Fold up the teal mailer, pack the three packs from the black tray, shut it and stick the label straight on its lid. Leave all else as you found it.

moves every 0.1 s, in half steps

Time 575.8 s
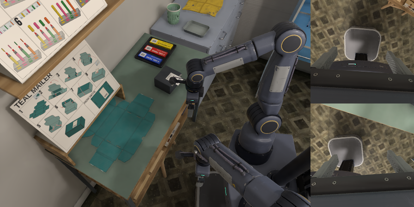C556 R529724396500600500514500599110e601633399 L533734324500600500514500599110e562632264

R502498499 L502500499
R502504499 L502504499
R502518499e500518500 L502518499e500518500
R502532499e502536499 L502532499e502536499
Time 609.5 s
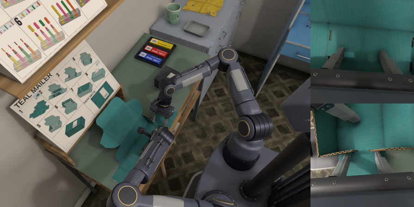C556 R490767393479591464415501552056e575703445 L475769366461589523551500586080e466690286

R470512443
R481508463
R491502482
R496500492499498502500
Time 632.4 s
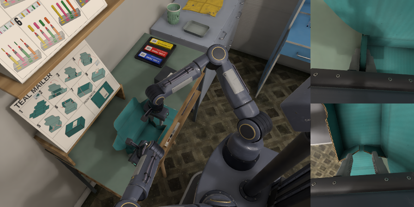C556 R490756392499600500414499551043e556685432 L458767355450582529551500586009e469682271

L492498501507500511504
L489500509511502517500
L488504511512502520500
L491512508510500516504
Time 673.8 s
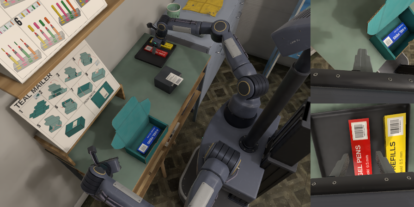C556 R489765532478597513550500587060e575702495 L442738337503581559596481521000e507703263

R501522498
R501512498
hold
hold
R503498500500500500475
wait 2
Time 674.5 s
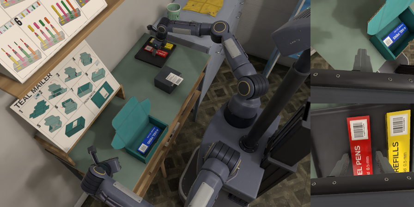C556 R489768531478597513550500587060e575703495 L442738337503581559596481521000e507703263

hold
hold
hold
hold
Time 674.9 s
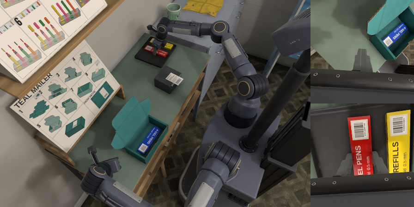C556 R489768531478597513550500587043e575703495 L442738337503581559596481521000e507703263

hold
R501474498
R501432498
R504398493500498500500
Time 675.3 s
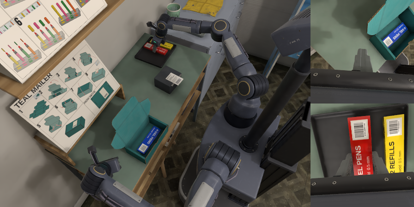C556 R489760531478597513550500587043e575700495 L442738337503581559596481521000e507703263

R506390481500492500500e508456488
R511412457500484500500
R515448426500472500500
R521478407500464500500
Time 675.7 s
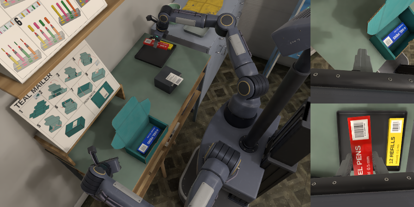C556 R491745520476597510537500593043e579691493 L442738337503581559596481521000e507703263

R523492396500462500500
R523498399500462500500e534484503
R520500399497462500500
R521500397497460500500
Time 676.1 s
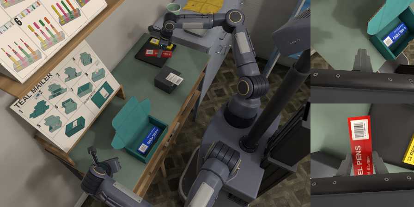C556 R494744499474597503510500600043e587686493 L442738337503581559596481521000e507703263

R521498397498460499500
R523498399500462500500e511492499
R521500397500462500500e507496501
R523500399500462500500e503498500
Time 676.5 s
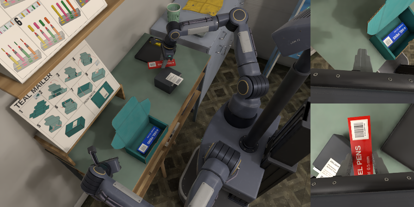C556 R498744478475597496482499598043e591683493 L442738337503581559596481521000e507703263

R523498399497462500500
R523498399497462500500
R523498402498462499500
R523498399500460500500e479502498
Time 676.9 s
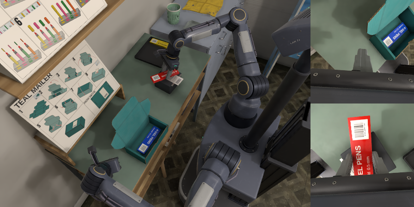C556 R502744457477597489456500590043e589682492 L442738337503581559596481521000e507703263

R523498399500460500500e474504496
R524500400500462500500e468504494
R524500397498462499500e461504490
R523498402500462500500e457504489
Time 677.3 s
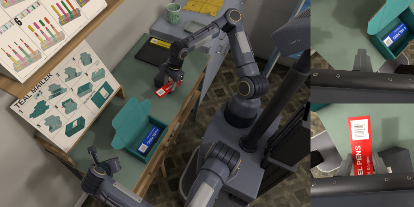C556 R507744435481597483433500574043e583682491 L442738337503581559596481521000e507703263

R523498399500462500500e449506486
R513500398499466502500
R498502394497470500500
R479502398498480499500
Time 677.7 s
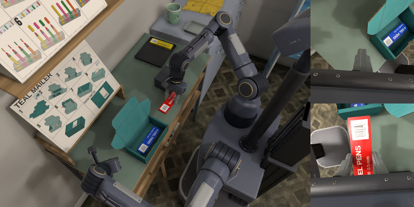C556 R508745417485597479418500558043e570683486 L442738337503581559596481521000e507703263

R458504401500490500500e403508441
R444506405e404516437
R439506411
R437506413499500502500
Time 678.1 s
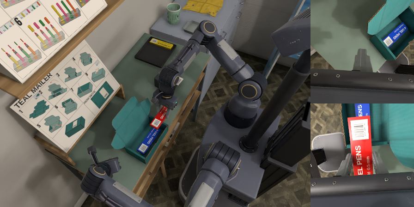C556 R495746394487597479416500554043e550685473 L442738337503581559596481521000e507703263

R437506410e422518418
R439506411
R436506412
R449506430
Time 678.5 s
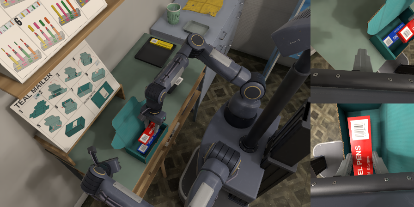C556 R481748376487597478416501554043e535688455 L442738337503581559596481521000e507703263

R476502467
hold
hold
hold
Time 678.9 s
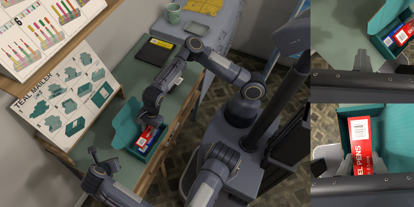C556 R480748374486597478416500554043e533689450 L442738337503581559596481521000e507703263

hold
R502532501e492524504
R503564503
R503572503
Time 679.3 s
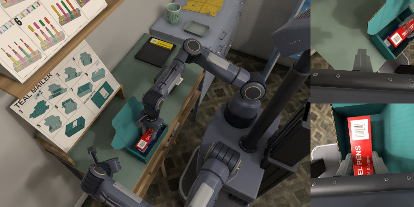C556 R480757374486597478416500554043e532693451 L442738337503581559596481521000e507703263

R503554503
R504538501
R502530501500500500511
R502514501
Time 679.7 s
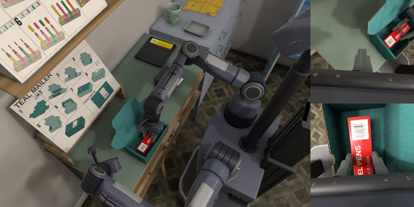C556 R480765374486597478416500554043e530696451 L442738337503581559596481521000e507703263

hold
hold
hold
hold
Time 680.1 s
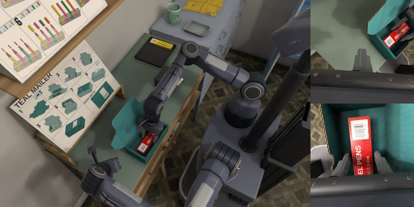C556 R480765374486597478416500554054e530697451 L442738337503581559596481521000e507703263

R502492501
R502454501e504486498
R505416504e511468499
R514404517e521458512
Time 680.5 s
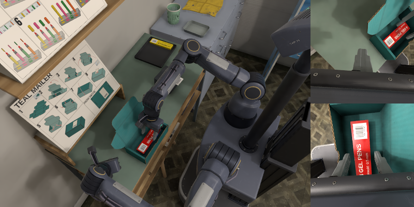C556 R480754374486597478416500554054e532693452 L442738337503581559596481521000e507703263

R527416536e532458530
R545450562e544468556
R558480580e556480576
R563494590e564488583
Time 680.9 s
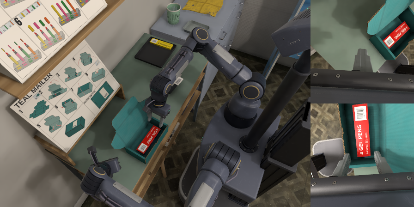C556 R489745388486597478416500554054e541686462 L442738337503581559596481521000e507703263

R564498591e571492581
R564496591e577492576
R566496592e585492572
R559496594500504500500e588494564
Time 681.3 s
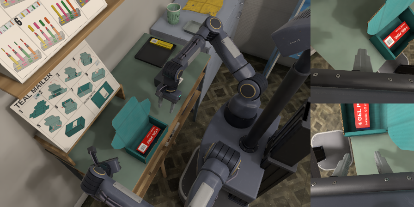C556 R502744406486597478416500554054e558684478 L442738337503581559596481521000e507703263

R552498596500508500500e590498558
R536500603501516498500e588498548
R518500609501522498500e583498539
R502500609500530500500e570500528
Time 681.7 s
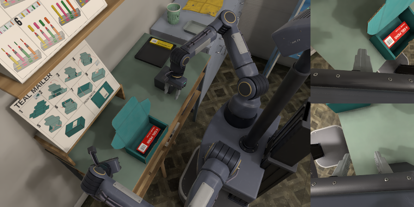C556 R508744427483597480423500564054e576683489 L442738337503581559596481521000e507703263

R494500613500534500500e563500522
R488500613500536500500e554500517
R488500610500536500500e545502512
R489500612500536500500e539502510
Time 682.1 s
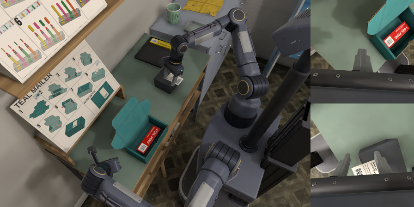C556 R506745451479597485443500582054e589683492 L442738337503581559596481521000e507703263

R489502612501536498500e533502507
R489500612500536500500e526502506
R489500612502536501500e522504505
R491500610502536501500e515506504
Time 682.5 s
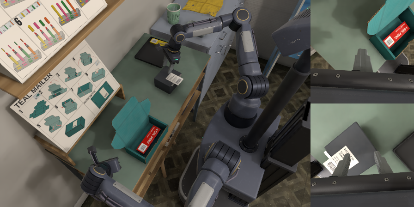C556 R504745474476597491465500594054e595684494 L442738337503581559596481521000e507703263

R489502612502536501500e505508504
R489500612500536500500e499510504
R489500609500536500500e493512505
R491500610503536500500e488514505
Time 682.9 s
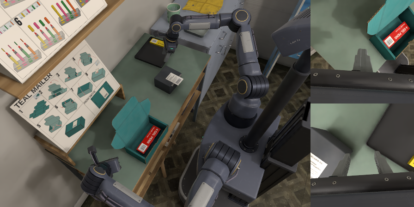C556 R502745497474597497491501600054e595686495 L442738337503581559596481521000e507703263

R491500610503536500500
R491500610502536501500
R489500612500536500500
R492500609500536500500
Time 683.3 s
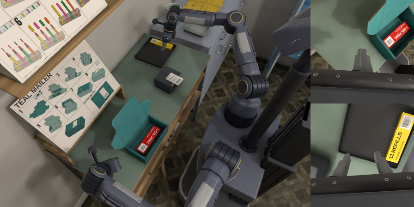C556 R500745520475597503516501599054e591689495 L442738337503581559596481521000e507703263

R491500610502536501500e452530501
R489500612502538501500
R489506609502536501500
R492530587503528500500
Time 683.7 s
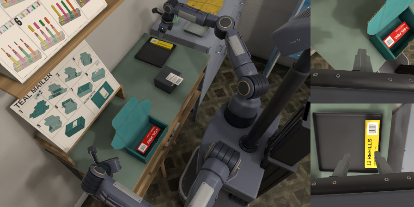C556 R498747543476597510541501591054e579696495 L442738337503581559596481521000e507703263

R496552560503520500500
R498542533
R501516511502504501500
hold
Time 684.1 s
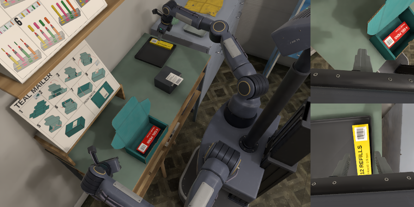C556 R498754549477597512547500588054e573702494 L442738337503581559596481521000e507703263

hold
hold
hold
R489522488500500500506
R480544478500500500508
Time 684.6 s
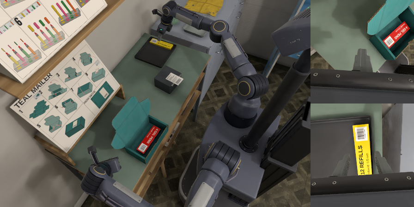C556 R497755548477597512547500588054e573702494 L442738337503581559596481521000e507703263

R480550478
R489540485
R496530492
R498524496
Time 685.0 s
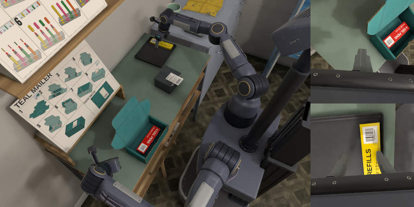C556 R493764545477597512547500588062e572705495 L442738337503581559596481521000e507703263

R500514494e500514503
R496504489
R496504483
R494504482
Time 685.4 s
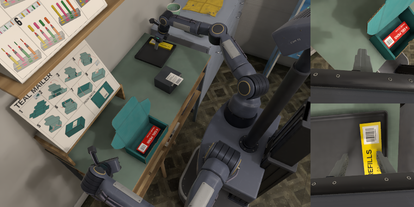C556 R492766543477597513547499588062e573706495 L442738337503581559596481521000e507703263

hold
R500500497
R506490502
R512478508499500502495
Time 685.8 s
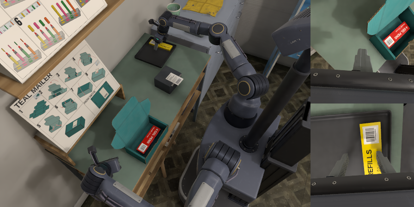C556 R492765542478597512547500588062e573706495 L442738337503581559596481521000e507703263

R524478518
R530490520
R521498515
R509498505
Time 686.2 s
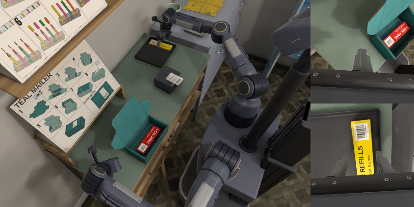C556 R496763546477597512547500588057e576704496 L442738337503581559596481521000e507703263

hold
hold
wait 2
R503498500500498500497
R504500501500496500500
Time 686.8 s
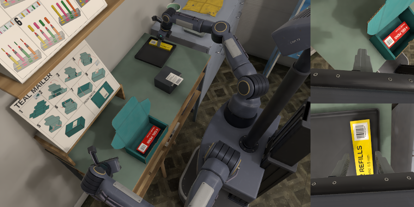C556 R496763546477597512547500588057e576704496 L442738337503581559596481521000e507703263

R504510501
R502522501
R501526498
R503522500
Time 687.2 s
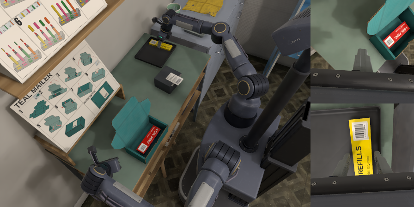C556 R497766546477597512546500589054e576706496 L442738337503581559596481521000e507703263

R503512500
hold
hold
R501498498500500500481
hold
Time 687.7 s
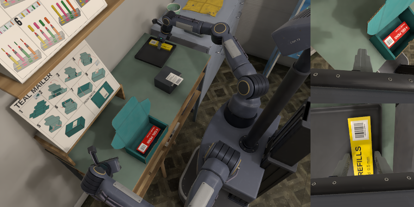C556 R497768546477597512546500589054e576707497 L442738337503581559596481521000e507703263

hold
hold
hold
hold
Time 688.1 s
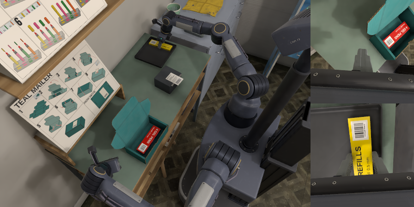C556 R497768546477597512546500589042e576707497 L442738337503581559596481521000e507703263

R503474500
R503432500
R502398491500498500500e493460489
R504390477500492500500e502454488
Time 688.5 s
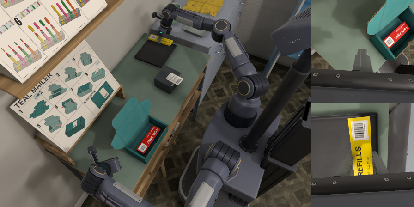C556 R497754545477597511545500589042e576701495 L442738337503581559596481521000e507703263

R507412451500484500500e522454495
R510450420500474500500
R514478394500466500500
R516494385498462499500
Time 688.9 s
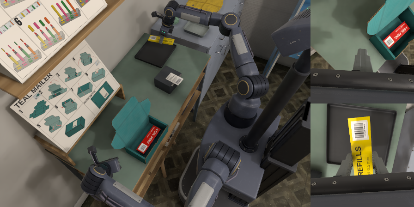C556 R498744528475597508526499596042e585692495 L442738337503581559596481521000e507703263

R516498382497462500500e547478503
R514500384497462500500e538484501
R514500384499462502500e530484499
R516500382498462499500e521486497
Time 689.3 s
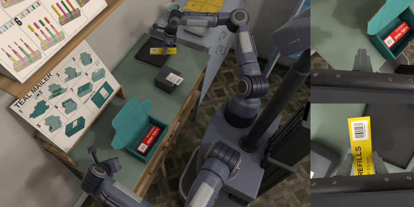C556 R501744504474597501500499600042e593687495 L442738337503581559596481521000e507703263

R516500385498462499500e513490498
R514500384500462500500e508490496
R516498385499462502500e503492497
R517498384497462500500e495494496
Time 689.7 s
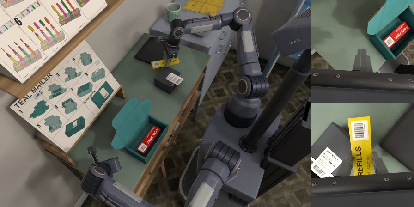C556 R503744480475597493473499596042e596684494 L442738337503581559596481521000e507703263

R516500385498462499500e488494495
R515500387500462500500e480498496
R515498387500464500500e475498495
R516498385497464500500e468500494
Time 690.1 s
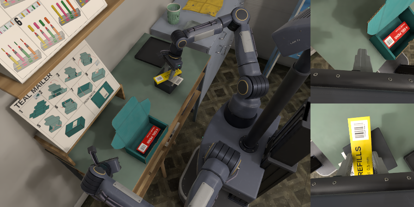C556 R506744456478597487448499586042e592683493 L442738337503581559596481521000e507703263

R517498384498462499500e460500492
R517498384500462500500e452502491
R518498386500462500500
R518498386497462500500
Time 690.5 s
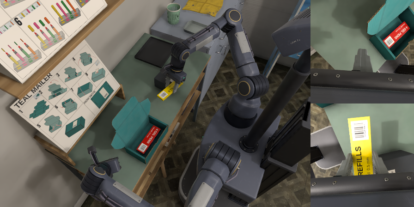C556 R509744432483597482427500568042e583683490 L442738337503581559596481521000e507703263

R509500387497466500500
R495502388500472500500e415506465
R474504394500482500500e404508453
R455506399500490500500e400512444
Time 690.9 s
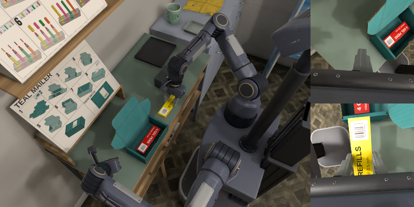C556 R505745409487597479416500554042e566683483 L442738337503581559596481521000e507703263

R441506406e404510434
R439506411499500502500e412512431
R437506410e417514425
R437506410e424516420
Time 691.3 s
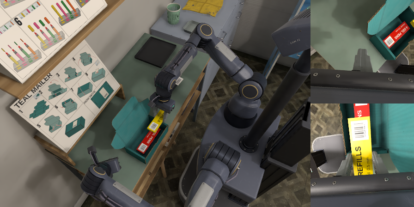C556 R492747390487597479416501554042e546686469 L442738337503581559596481521000e507703263

R437506410e430518415
R434506410e436520409
R449506430e454516427
R476502467
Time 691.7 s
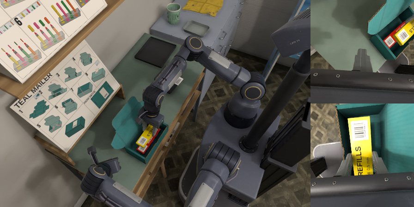C556 R480749374487597479416500554042e533689451 L442738337503581559596481521000e507703263

hold
R502496504
hold
R502512501
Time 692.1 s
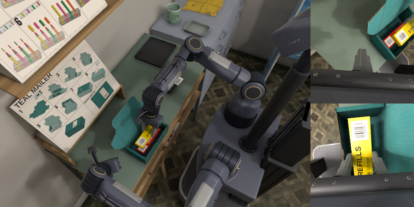C556 R480748374486597478416500554042e533689451 L442738337503581559596481521000e507703263

R502538501
R502554501
R503548503
R503536503e493524505
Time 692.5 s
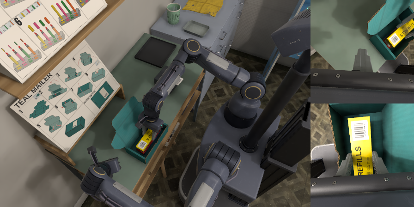C556 R480758374486597478416500554042e531693451 L442738337503581559596481521000e507703263

R503526503
R503518500500500500512
R502508501
hold
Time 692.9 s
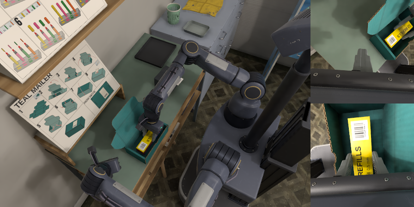C556 R479762374486597478416500554042e531695451 L442738337503581559596481521000e507703263

hold
hold
R503498500
R505508504
R508528509
